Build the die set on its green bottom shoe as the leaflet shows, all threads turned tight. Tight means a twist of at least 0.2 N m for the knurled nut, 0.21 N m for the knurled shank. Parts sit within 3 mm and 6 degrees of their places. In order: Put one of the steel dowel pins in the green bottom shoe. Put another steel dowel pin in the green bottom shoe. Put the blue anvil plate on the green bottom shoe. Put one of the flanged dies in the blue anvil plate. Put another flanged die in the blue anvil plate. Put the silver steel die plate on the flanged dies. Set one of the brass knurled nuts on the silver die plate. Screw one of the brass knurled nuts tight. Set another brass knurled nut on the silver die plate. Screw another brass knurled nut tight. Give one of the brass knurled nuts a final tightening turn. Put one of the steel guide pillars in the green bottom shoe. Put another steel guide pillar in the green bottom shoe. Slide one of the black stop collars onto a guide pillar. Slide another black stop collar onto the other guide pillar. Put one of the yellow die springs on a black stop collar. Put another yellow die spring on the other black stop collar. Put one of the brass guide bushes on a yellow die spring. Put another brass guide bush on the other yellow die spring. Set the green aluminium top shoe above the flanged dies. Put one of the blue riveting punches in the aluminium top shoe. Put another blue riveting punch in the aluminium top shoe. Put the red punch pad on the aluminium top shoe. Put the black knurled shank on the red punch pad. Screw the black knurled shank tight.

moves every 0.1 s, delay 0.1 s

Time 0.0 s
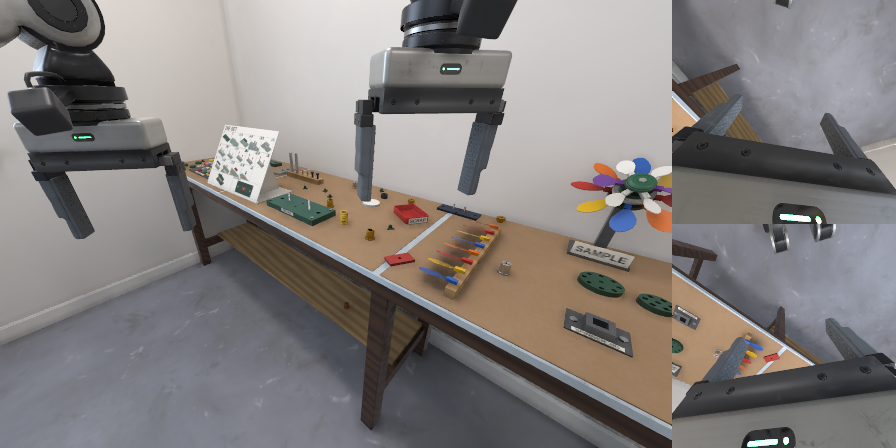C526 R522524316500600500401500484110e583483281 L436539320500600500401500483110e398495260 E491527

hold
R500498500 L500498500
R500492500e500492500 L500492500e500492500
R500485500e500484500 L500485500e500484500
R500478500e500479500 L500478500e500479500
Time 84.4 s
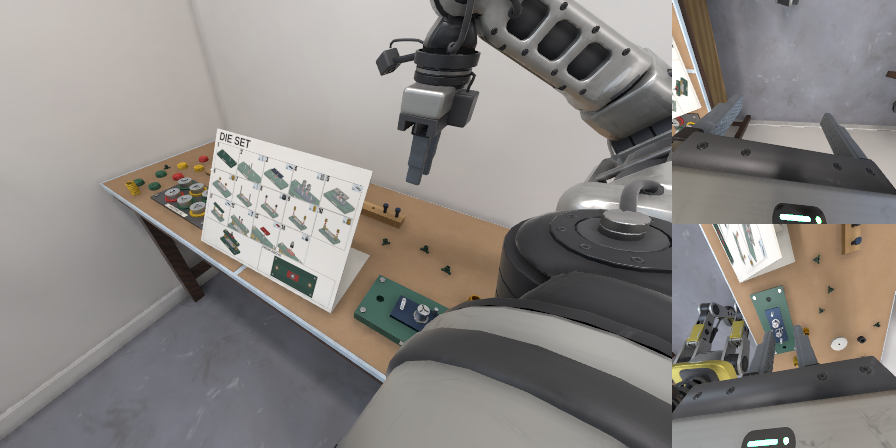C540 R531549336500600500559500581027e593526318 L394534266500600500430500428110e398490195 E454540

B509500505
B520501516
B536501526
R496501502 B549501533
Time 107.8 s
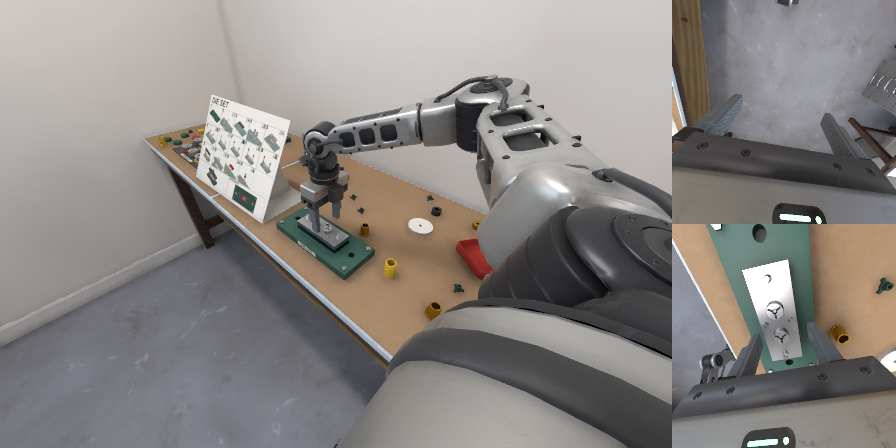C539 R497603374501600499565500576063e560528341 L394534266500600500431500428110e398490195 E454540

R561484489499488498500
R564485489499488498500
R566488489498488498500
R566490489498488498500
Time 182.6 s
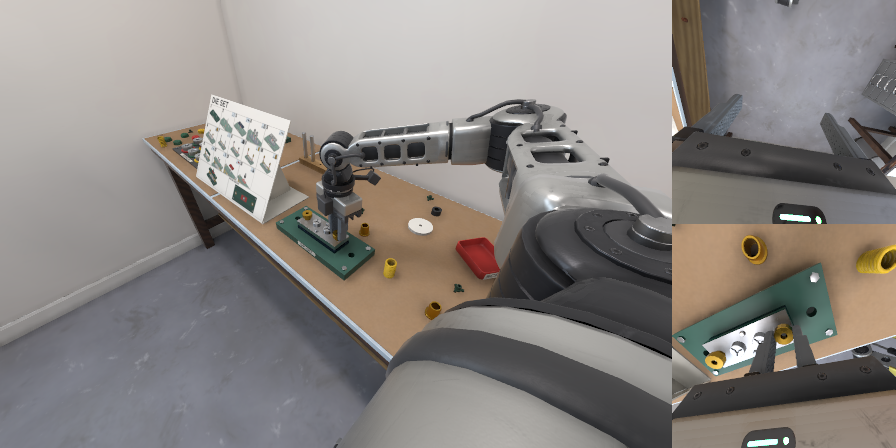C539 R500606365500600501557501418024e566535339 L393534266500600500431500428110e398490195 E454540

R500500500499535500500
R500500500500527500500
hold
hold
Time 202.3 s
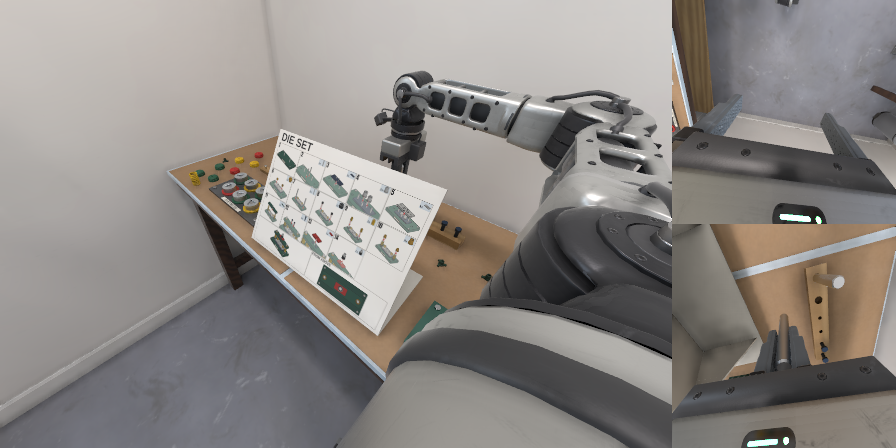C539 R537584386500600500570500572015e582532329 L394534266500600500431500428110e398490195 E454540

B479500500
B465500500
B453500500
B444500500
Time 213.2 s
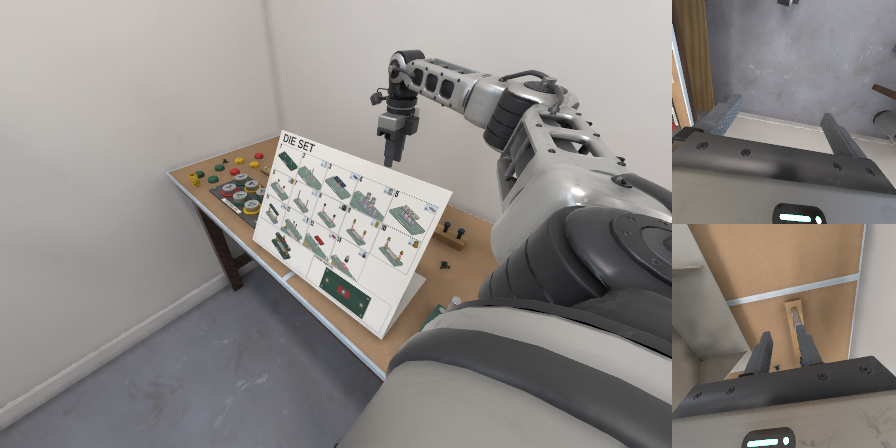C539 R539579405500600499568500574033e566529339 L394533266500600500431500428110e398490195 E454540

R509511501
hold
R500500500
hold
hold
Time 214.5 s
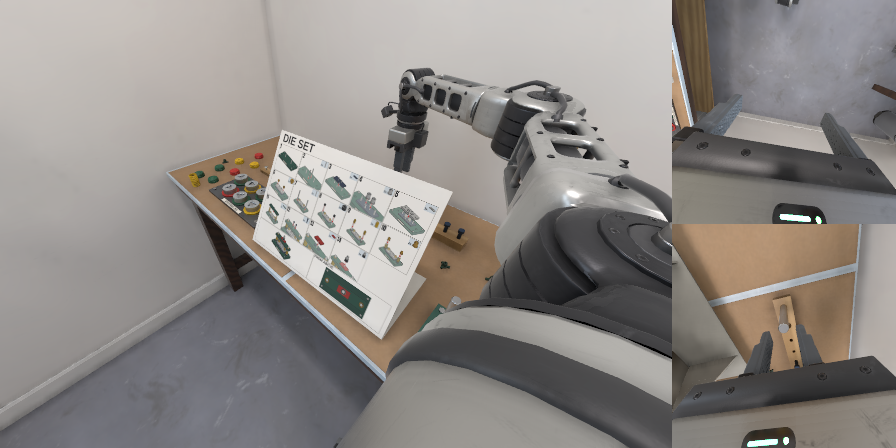C539 R544585406500600500570500572033e568531338 L394533266500600500431500428110e398490195 E454540

R499528501
R499532500
R500529500
R500522500
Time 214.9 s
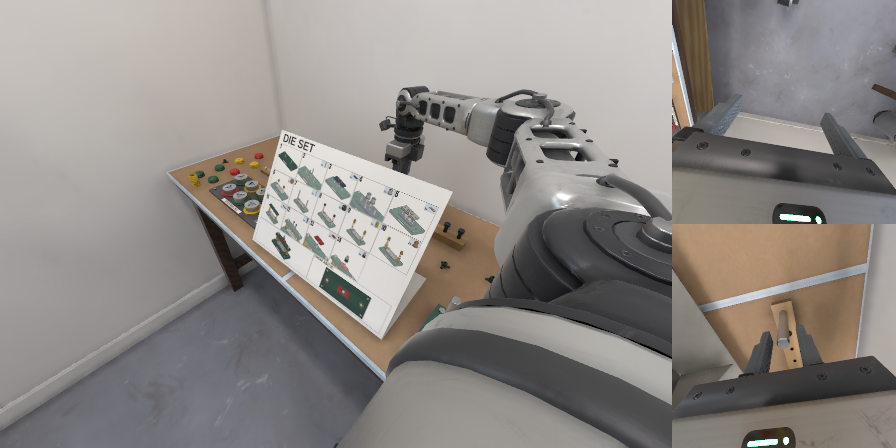C539 R544596406500600499570500572033e567534338 L394533266500600500431500428110e398490195 E454540

R500514500
R500507500
hold
R500501500
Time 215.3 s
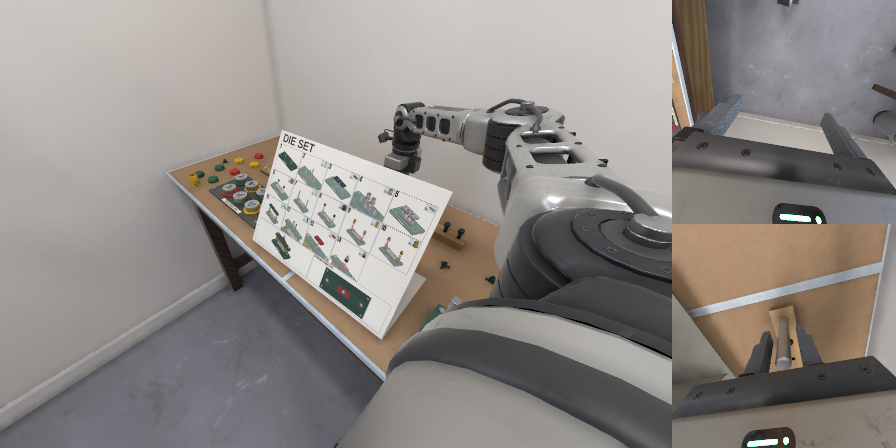C539 R544603406500600499570500572033e566536339 L394533266500600500431500428110e398490195 E454540

R500500500501500500466
R500500500
hold
hold
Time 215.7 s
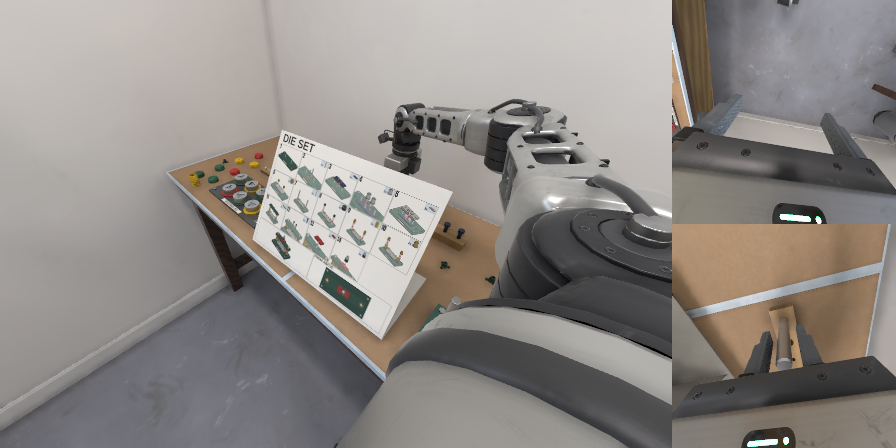C539 R544603406500600500570499572033e566536339 L394533266500600500431500428110e398490195 E454540

hold
hold
hold
hold
R500490500
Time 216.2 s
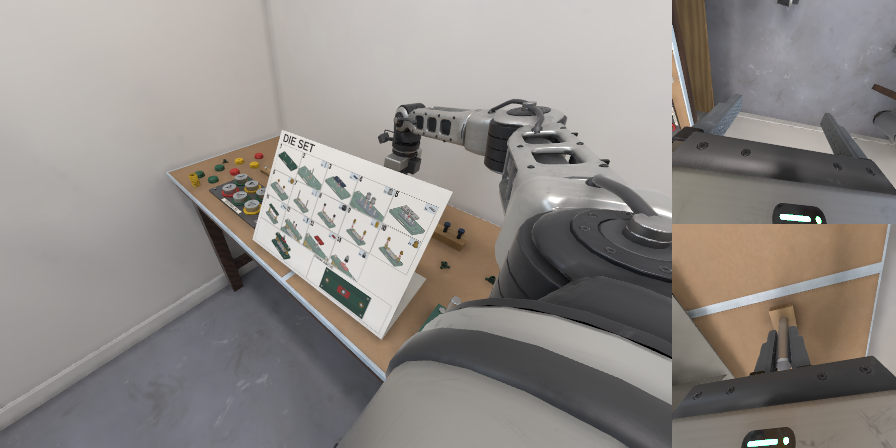C539 R544603406500600500570500572015e566536339 L394533266500600500431500428110e398490195 E454540

R499479499
R494472494
R488470488
R479471478
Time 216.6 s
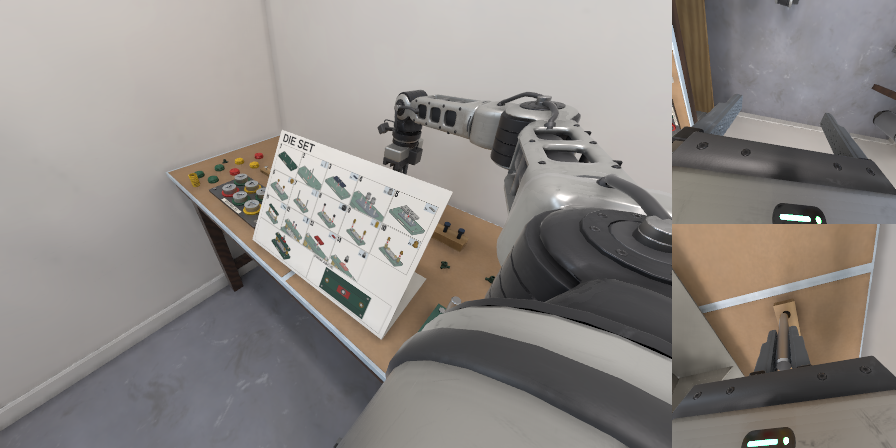C539 R542595404500600500570499572015e568534338 L394533266500600500431500428110e398490195 E454540

R472474470
R474481472
R480487479
R489494489
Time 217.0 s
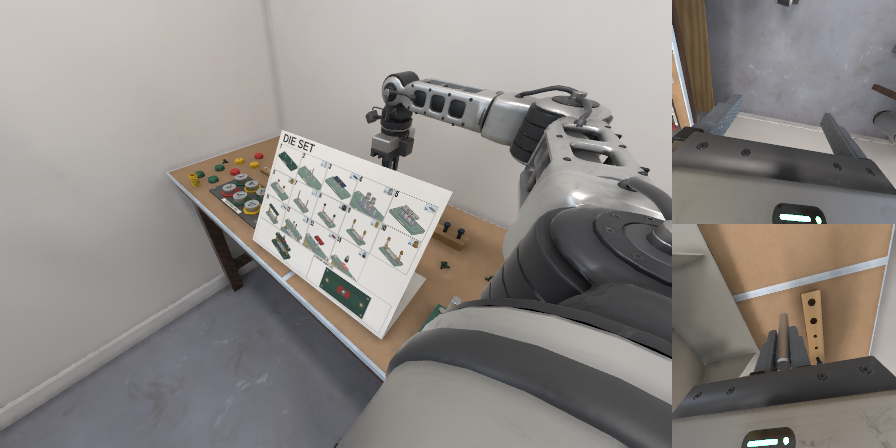C539 R531584393501600501570499572015e574532335 L394533266500600500431500428110e398490195 E454540

hold
hold
R500499500
B499500499
B491500492
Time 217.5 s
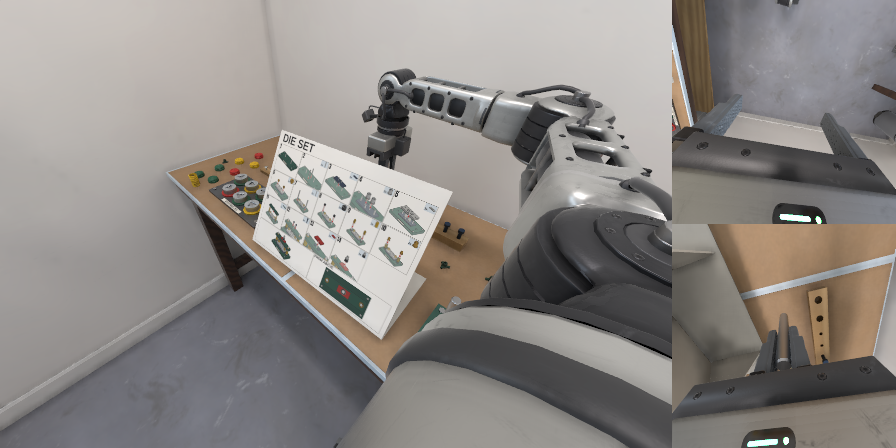C539 R530584392500600500570500572015e574531334 L394533266500600500431500428110e398490195 E454540

B477500480
R503499499 B462501467
L503498499 B450502458
B445502453
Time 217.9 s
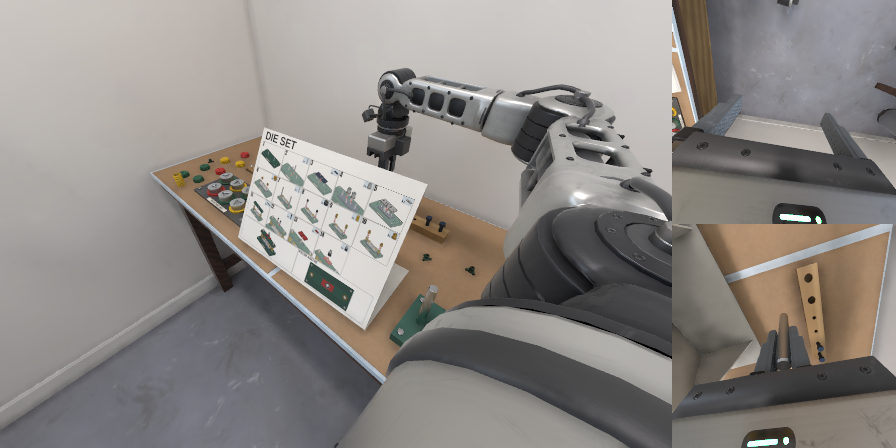C540 R531584392501600500570500572015e575531334 L394534266501600500430500428110e398490195 E454540

B445502454
B452502459
B464502469
B480501482
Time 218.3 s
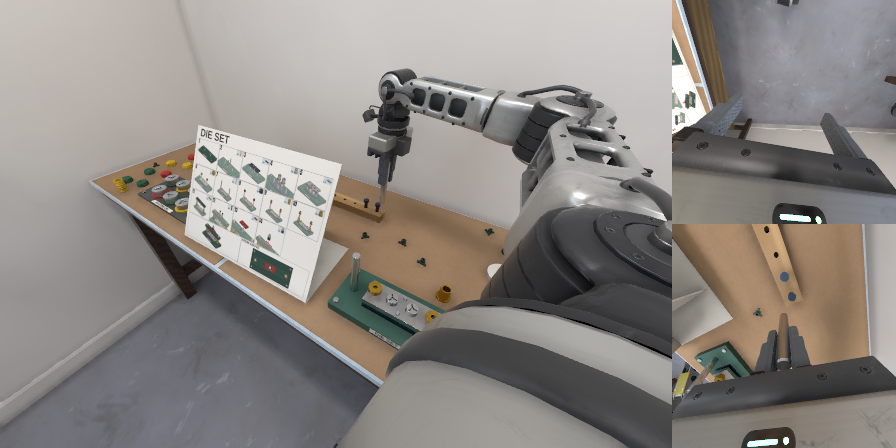C539 R530584392500600500570500572015e574532334 L393533266500600500431500428110e397490195 E454540

R496500501 L497502500 B491500497
B487500513
B473499528
B457498540
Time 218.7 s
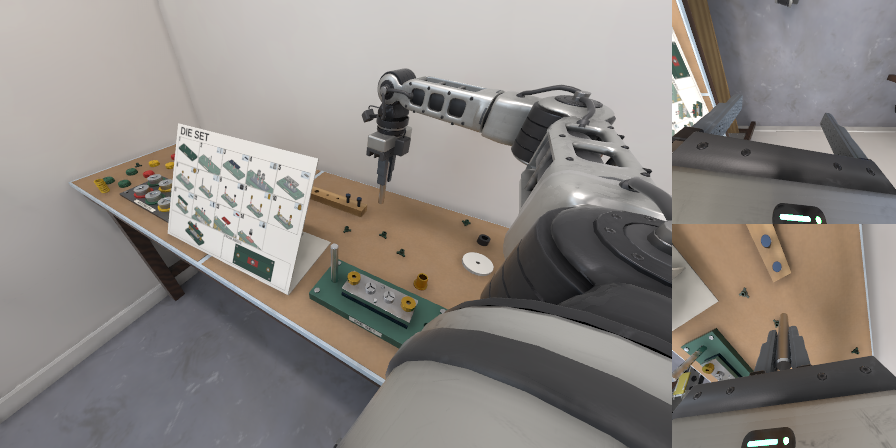C540 R530584391500600500570500572015e575531334 L394534266500600500431500428110e398490194 E454540

R501497498 B447498547
L501499499 B444498550
B448498547
B457498539
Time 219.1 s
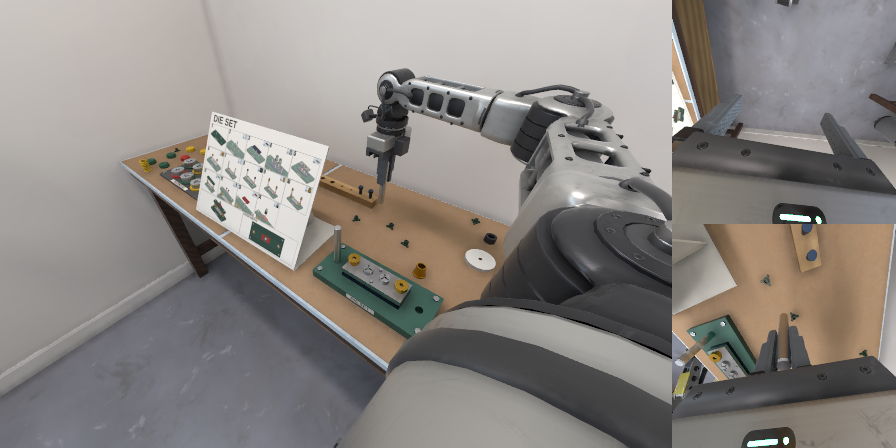C539 R530584392500600500570500572015e574531335 L393533266500600500431500428110e398490195 E454540

B471499526
R500501501 B487500512
R501501501 L499501503 B491500502
L499501502 B482500499
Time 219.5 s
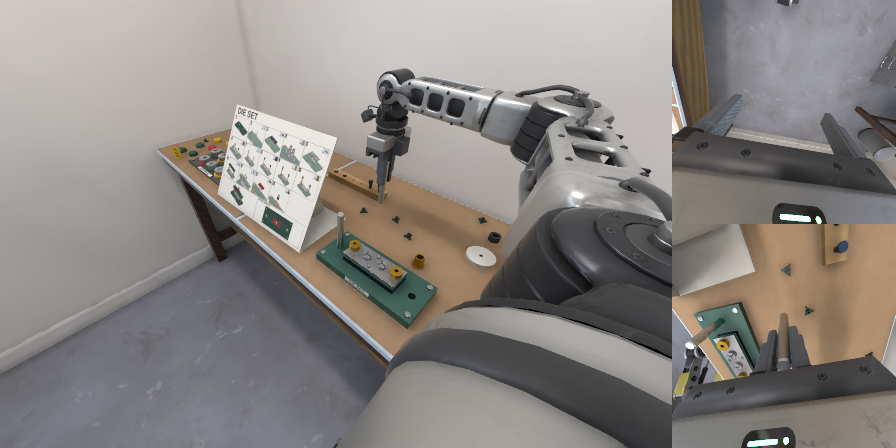C539 R530584392500600500570500572015e574532335 L393533266500600500431500428110e397490195 E454540

B466500499
R502497498 B452500499
B444500500
B441500500
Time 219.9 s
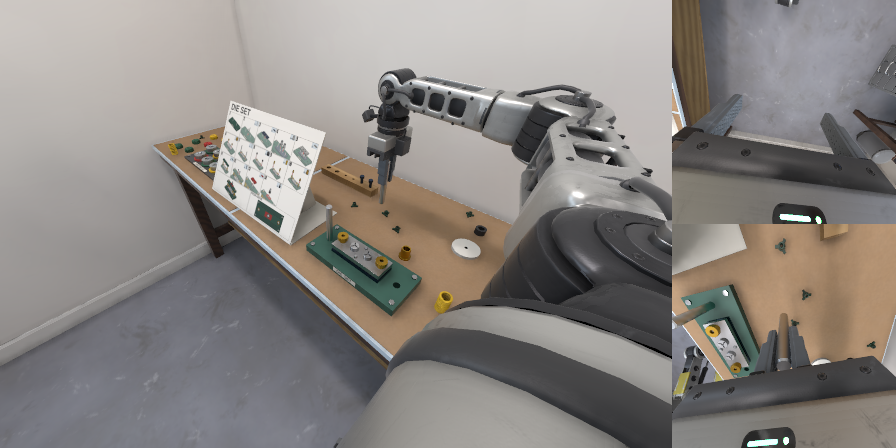C540 R531584392501600500570500572015e574531334 L394533266500600500430500428110e398490195 E454540

B443500500
B449500500
B460500500
B475500500
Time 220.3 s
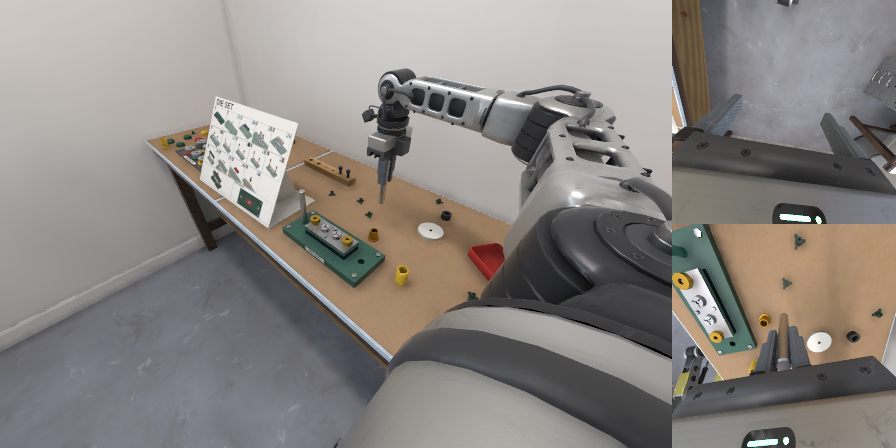C539 R530584392500600500570500572015e574532335 L394533266500600500431500428110e397490195 E454540

B490500500
hold
hold
hold
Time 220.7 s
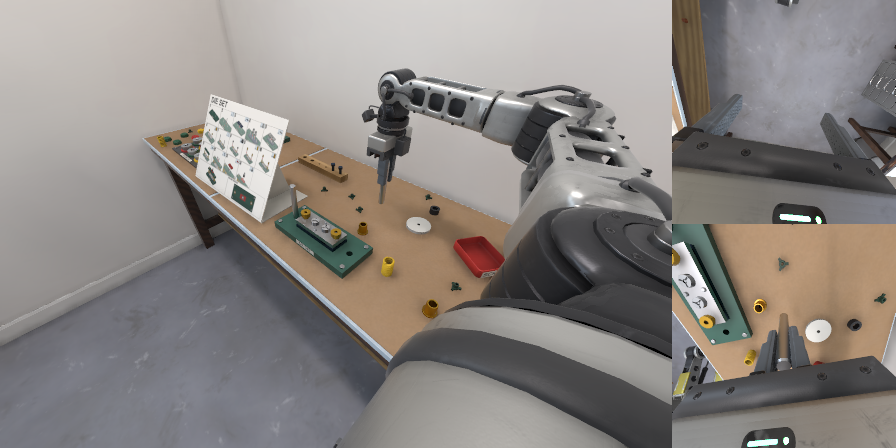C539 R530584392500600500570500572015e574531334 L394533266500600500431500428110e398490195 E454540

hold
L500500500
hold
hold
R494498490
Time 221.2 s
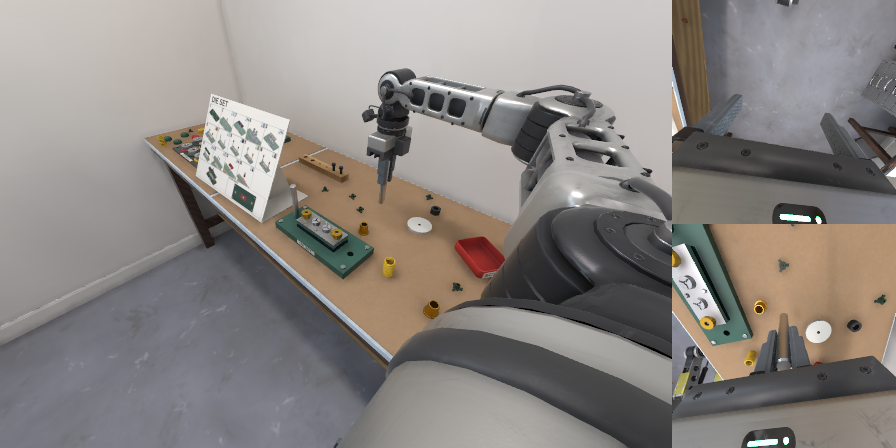C539 R530584392500600500570500572015e574531334 L394533266500600500431500428110e398490195 E454540

R487497480
R479498469
R475501461
R473507457
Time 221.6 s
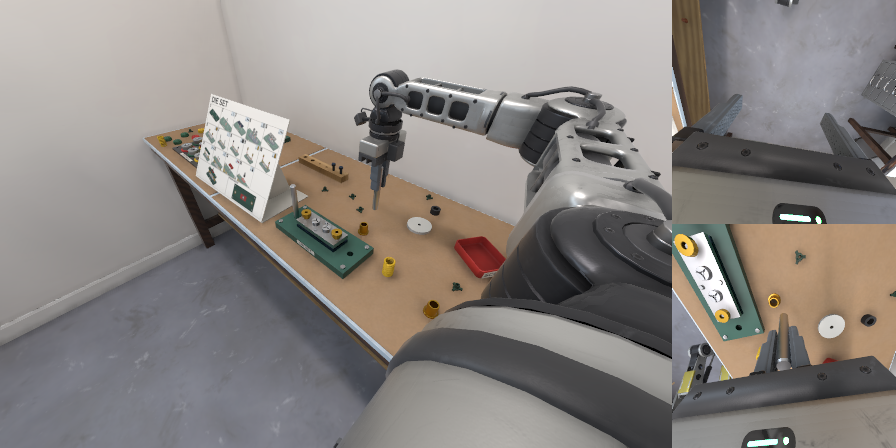C539 R524583382500600501570499572015e576532333 L394533266500600500431500428110e398490195 E454540

R472512457
R473517460499501500500
R476520463
R482520472
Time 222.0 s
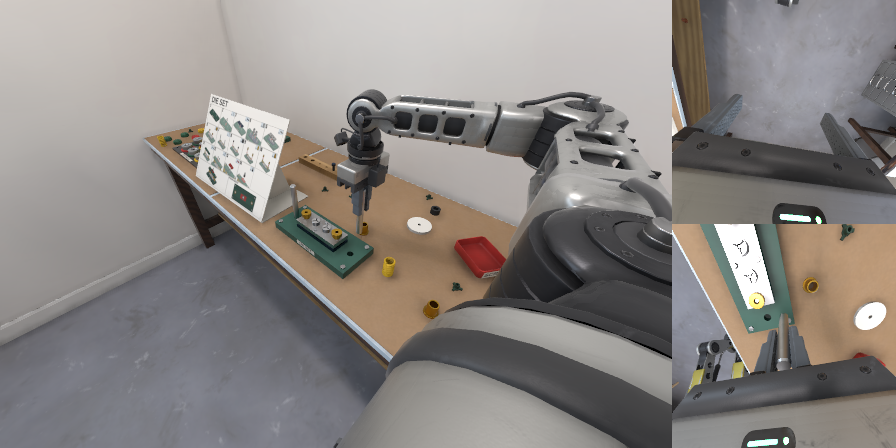C539 R512589364501600500570499571015e577532333 L394533266500600500431500428110e398490195 E454540

R489517483
R495509492
hold
hold
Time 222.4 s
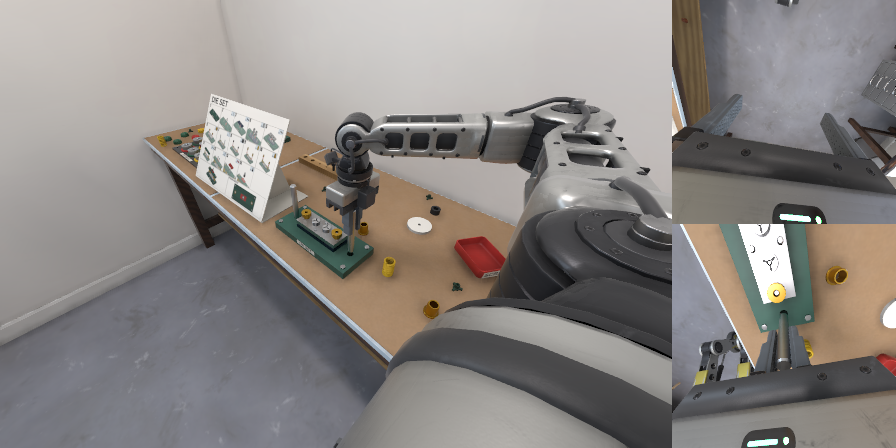C540 R508595357501600500570500571015e576534334 L394533266500600500431500428110e398490195 E454540

hold
hold
hold
R500499501
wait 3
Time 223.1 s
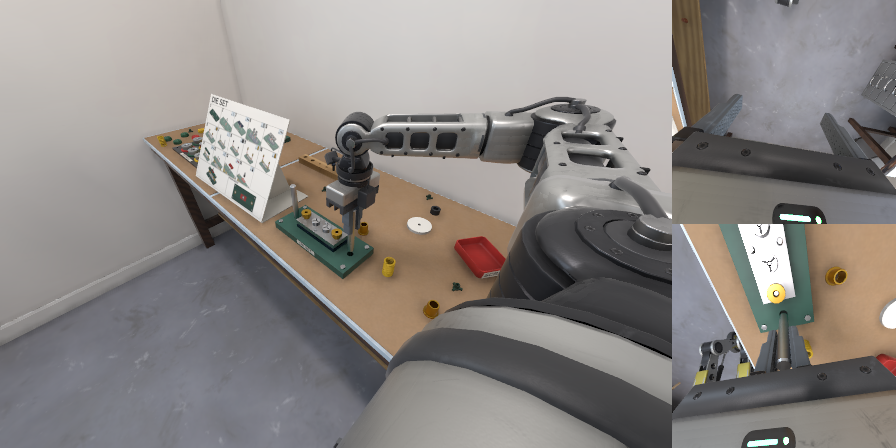C539 R508595358501600500570500571015e576534334 L394533266500600500431500428110e398490195 E454540

R499503500
R499507500
R500508500
R500507500
R500506500
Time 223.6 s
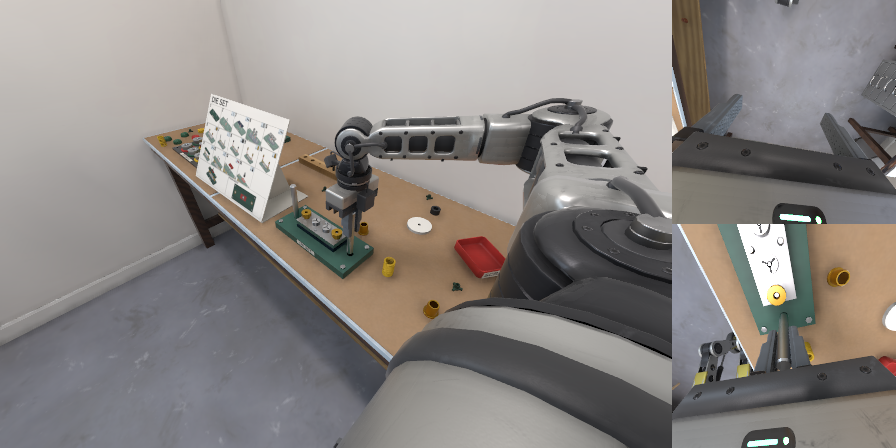C539 R508598358501600500570500571015e575534334 L394533266500600500431500428110e398490195 E454540

R500505500
R499506500
R499508500
R500508501
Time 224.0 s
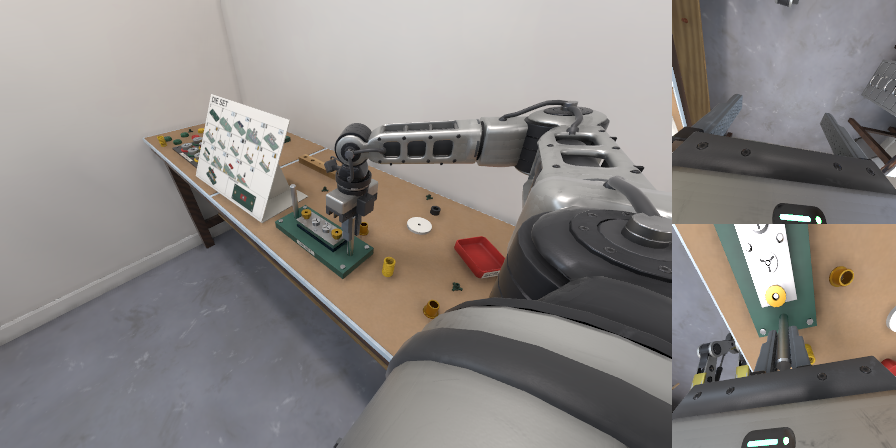C539 R508600358501600500570500571015e575535334 L394533266500600500431500428110e398490195 E454540

R500506501
R499503501
hold
R499501500501500501500
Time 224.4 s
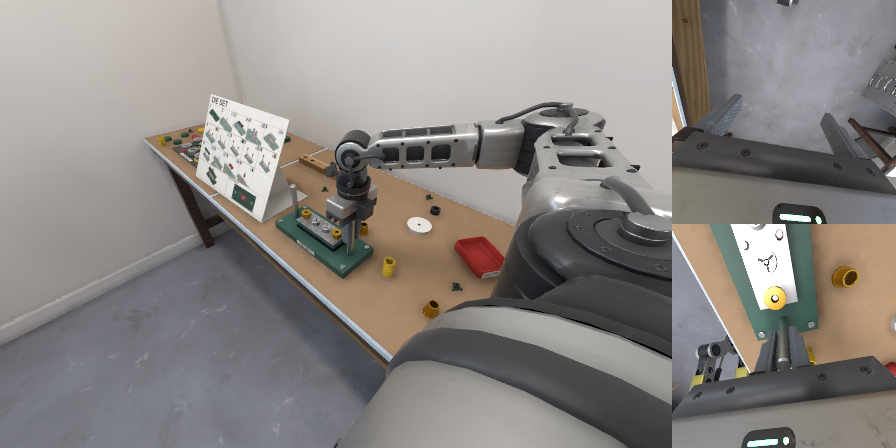C539 R508603358501600499570500571015e574535334 L393533266500600500431500428110e398490195 E454540

hold
hold
R500500500500500500500
hold
hold
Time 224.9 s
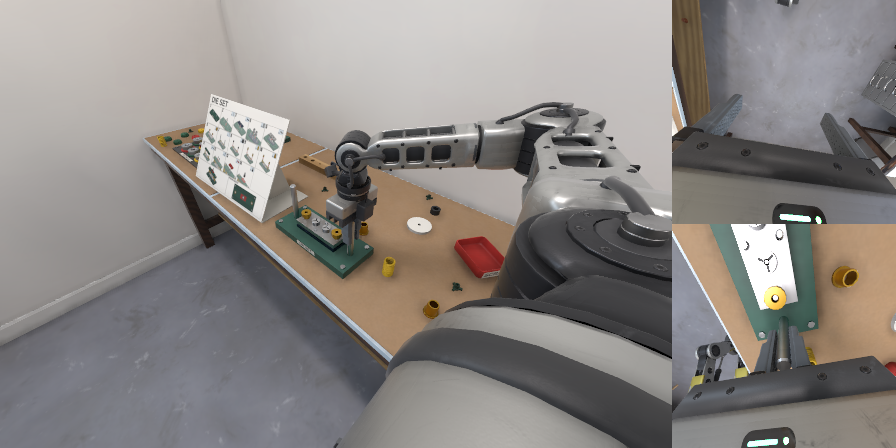C539 R508603358501600500570499571015e574535334 L394533266500600500431500428110e398490195 E454540

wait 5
R500499500500500500510
R500500500
hold
hold
